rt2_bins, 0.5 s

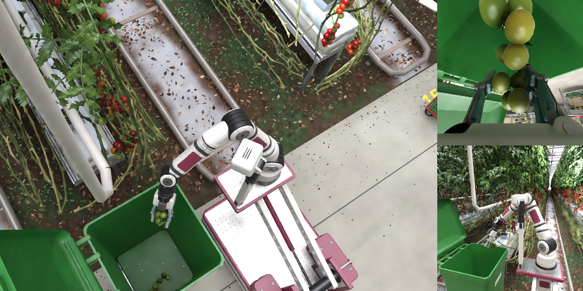R 346 546 946, -37 40 -84, -74 -68 0, 53. Camera -24 703 2789, 26 -28 -92, -54 -83 10

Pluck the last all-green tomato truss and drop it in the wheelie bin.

0 93 165 50 118 121 133 157
